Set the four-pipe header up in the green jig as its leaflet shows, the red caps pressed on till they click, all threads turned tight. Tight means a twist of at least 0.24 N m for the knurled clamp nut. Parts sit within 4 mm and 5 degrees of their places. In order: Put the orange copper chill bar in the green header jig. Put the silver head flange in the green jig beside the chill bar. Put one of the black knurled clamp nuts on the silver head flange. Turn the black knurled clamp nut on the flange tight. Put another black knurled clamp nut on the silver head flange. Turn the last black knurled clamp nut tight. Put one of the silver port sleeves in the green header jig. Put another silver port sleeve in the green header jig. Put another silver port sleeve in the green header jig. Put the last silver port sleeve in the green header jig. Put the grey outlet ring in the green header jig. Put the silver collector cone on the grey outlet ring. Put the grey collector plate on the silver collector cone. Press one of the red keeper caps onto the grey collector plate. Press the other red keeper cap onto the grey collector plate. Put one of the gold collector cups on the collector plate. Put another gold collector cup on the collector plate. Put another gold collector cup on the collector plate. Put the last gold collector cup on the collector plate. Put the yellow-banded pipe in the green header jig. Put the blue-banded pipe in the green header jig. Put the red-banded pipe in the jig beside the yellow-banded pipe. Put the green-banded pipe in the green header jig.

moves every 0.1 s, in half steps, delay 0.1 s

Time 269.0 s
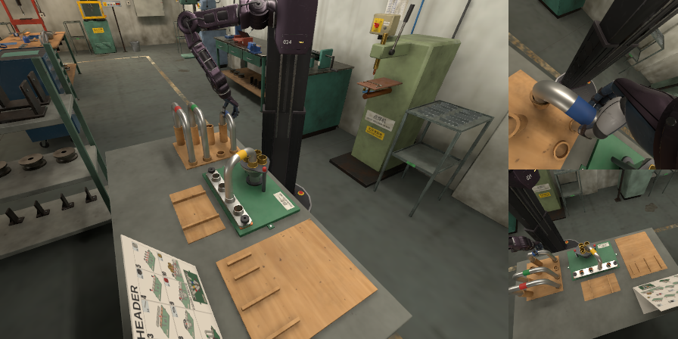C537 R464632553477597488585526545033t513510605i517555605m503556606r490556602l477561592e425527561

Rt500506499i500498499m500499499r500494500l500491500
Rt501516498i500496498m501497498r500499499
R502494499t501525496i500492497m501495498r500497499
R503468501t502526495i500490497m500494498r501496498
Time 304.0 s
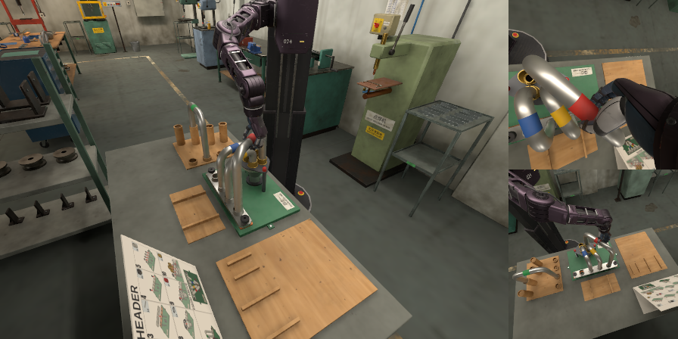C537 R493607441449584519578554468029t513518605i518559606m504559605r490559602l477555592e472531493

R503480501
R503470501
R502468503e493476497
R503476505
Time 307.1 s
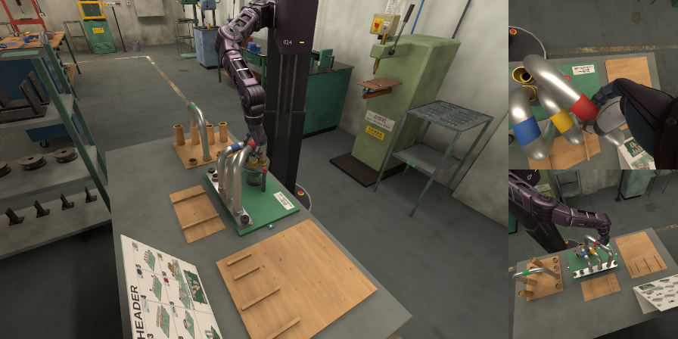C537 R493615441448583519577555467031t513518605i517561606m503561606r489561602l477555592e474534493

Rt499495500i500505500m500505500r500505500l499504500
Rt500488499i500511499m500511499r500510500l500514500
R504494500t500491500i501508500m500508500r500508500
R522464493t500495500i501504500m500504500
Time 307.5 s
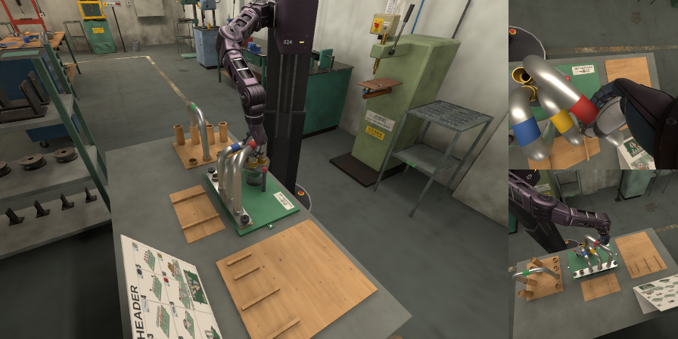C537 R493614441448583519576555467050t513508604i517570605m503570605r489569602l477567592e474534493

R538430493t500499500i501501500m500501500r500502500l500506500
R530418514501494497500e479442497
R504428544501486494500
R469452574501480494500
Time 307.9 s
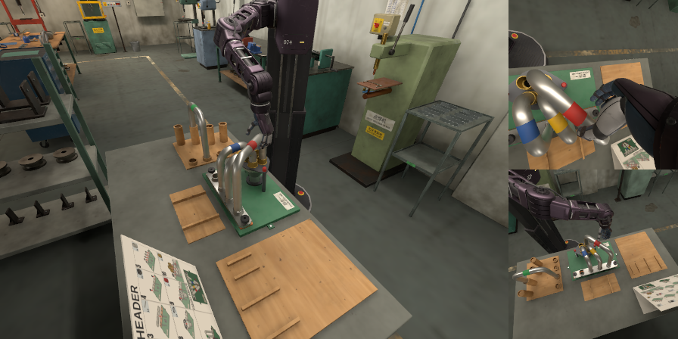C537 R498601443449584517579554470051t513508604i518571605m503571605r489571602l477573592e470525493

R443472590502478492500
R432488598502478492500
R432498598504478491500
R433504597504478491500e414494581
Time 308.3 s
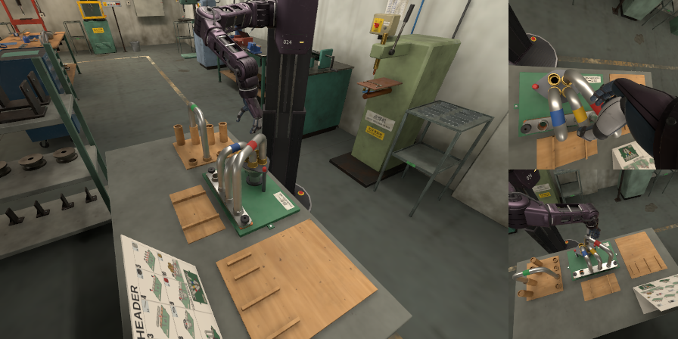C537 R486597460451587510585550482051t513508604i518571605m503571605r489571602l477573592e450520505

R432508595504478491500e421496585
R429508594502478492500e430496587
R428510595503476493500
R428510595502476492500
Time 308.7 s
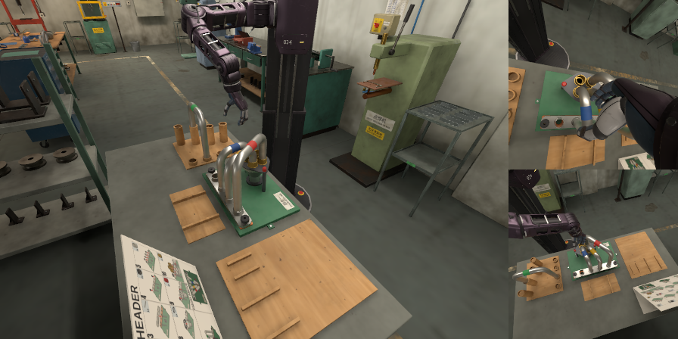C537 R472599478455589503589545496051t513508604i518571605m503571605r489571602l477573592e436520522

R428512595504478491500
R431510593502478492500
R433510592502478492500
R431512593502478492500
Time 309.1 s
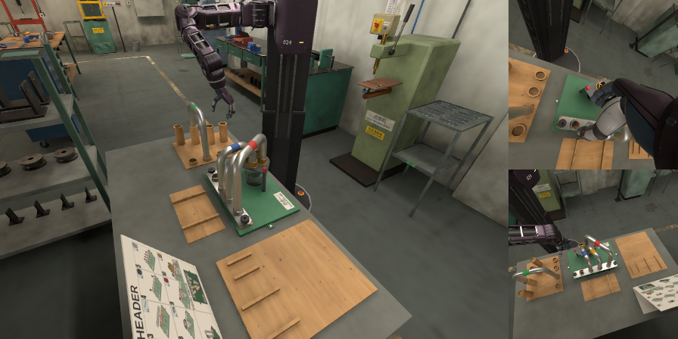C537 R458601496461592497591540511051t513508604i518571605m503571605r489571602l477573592e427521543

R430512592503478493500
R430512592503478493500
R430512592502478492500
R429512590502478492500
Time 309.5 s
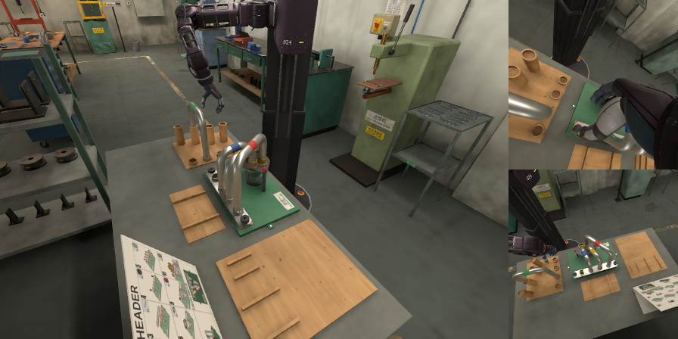C537 R444604514467594493591534525051t513508604i518571605m503571605r489571602l477573592e425521563

R431510589502476492500
R431512589503476493500e510500576
R431512586502478492500e509498563
R437512580500480493500e508492547
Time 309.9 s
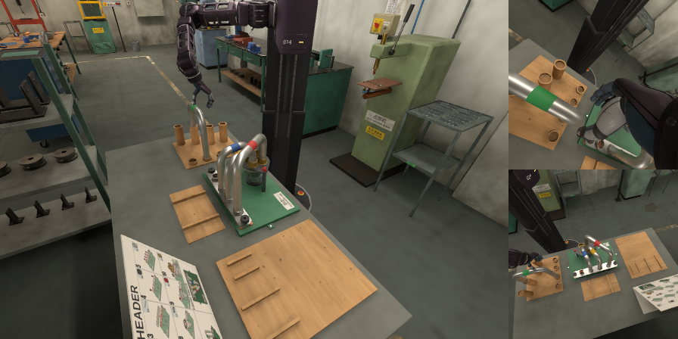C537 R430606531474596489588529539051t513508604i518571605m503571605r489571602l477573592e426521578

R448510568501482494500
R470506538
R488502515
hold
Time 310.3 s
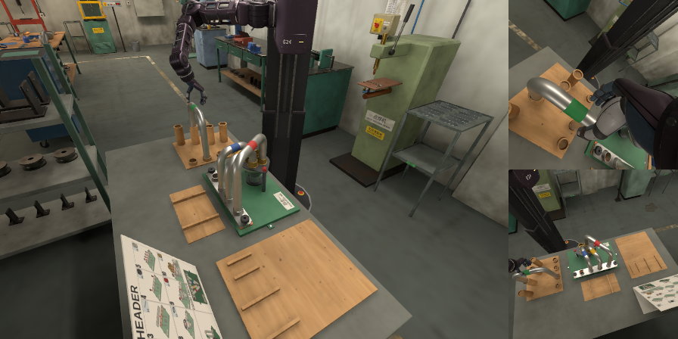C537 R423608540477597487585526546051t513507604i518571605m503571605r489571602l477573592e427519582

hold
hold
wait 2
R502500496
R503502493
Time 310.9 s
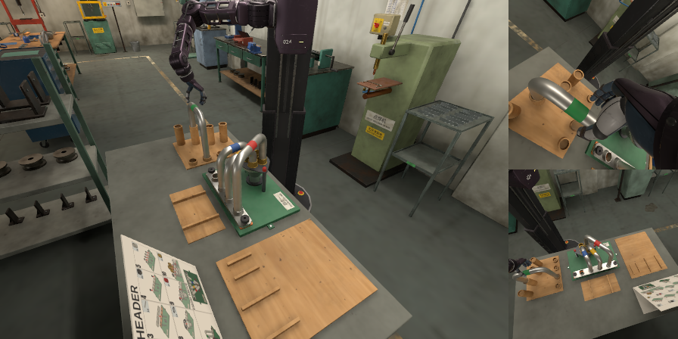C537 R423608540477596487585526546051t513507604i518571605m503571605r489571602l477573592e427519582

hold
hold
hold
R503524501500498500500
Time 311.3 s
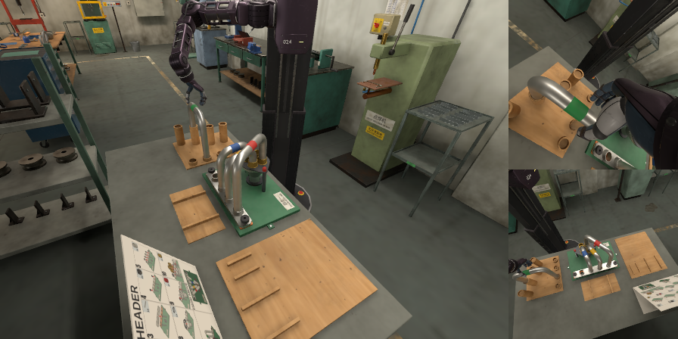C537 R423608539477596488585526546051t513507604i518571605m503571605r489571602l477573592e427519582

R503548501t500506500i500495500m500495500r500495500l500496500
R502552499
R502538499i500495500m500495500r500495500e490500459
R502522499t500504500i500495500m500495500r500495500l500497500
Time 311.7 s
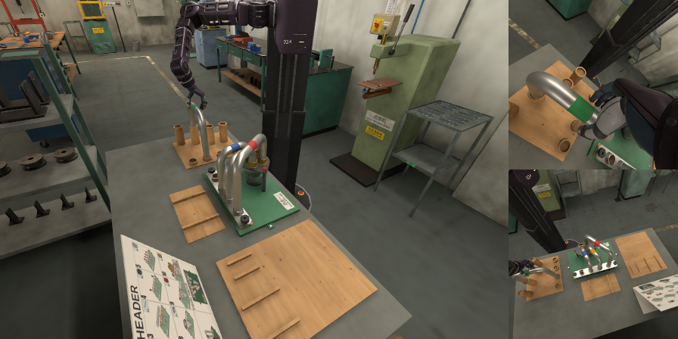C537 R423616539477597487585526546043t513512604i518567605m503567605r489567602l477569592e426520575

R503512501t500504500i500495500m500495500r500495500l500496500
Rt500504500i500495500m500495500r500495500
Rt500504500i500495500m500495500r500494500l500497500
Rt500504500i500495500m500495500r500494500l500497500
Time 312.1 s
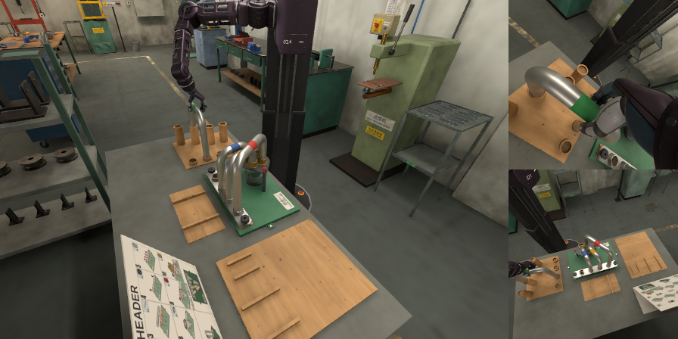C537 R423619540477597487585526546033t513516605i518562605m503562605r489562602l477566592e425520572

Rt500499500i500495500m500494500r500499500l500497500
Rt500505499i500498499m500499499r500498499l500492500
Rt501515497i500495499m500498499r500497499
Rt502524494i499492498m500497498
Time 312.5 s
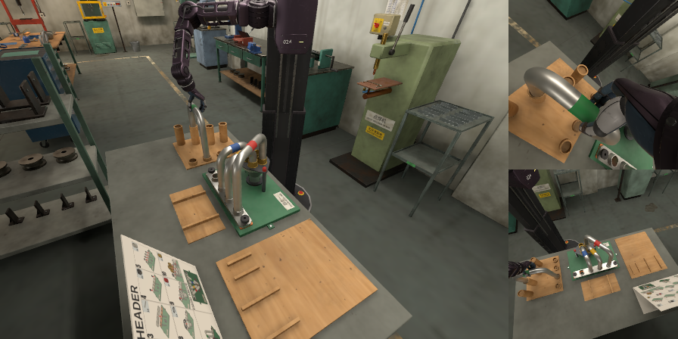C537 R423619539477597487585526546031t513516605i518559605m503559606r489559602l477560592e425520573

Rt502523493i499490497m500495498
Rt502523493i499488497m500493498r501496499l500498499
R504492500i500488497
R504464500
R505434497500502500500l500499500
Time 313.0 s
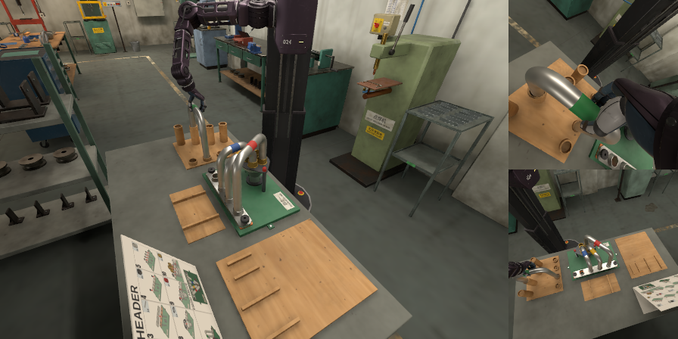C537 R423618540477597487584526547028t513519604i517559605m503559605r489560602l477557591e426519574

R512422490500516500500
R520424480500530500500
R529438467500540500500
R535450459502542499500
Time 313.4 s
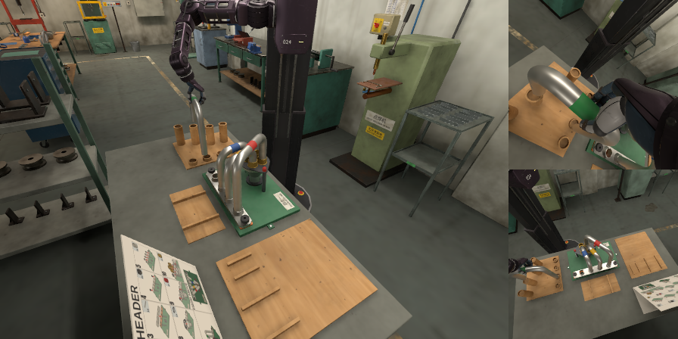C537 R425605537476597490590526536028t514519604i518560605m503559606r490559602l477556592e427516582

R540462451502542499500t499522494l500499500
R542470447500542500500
R546478445500542500500
R547484447500542500500
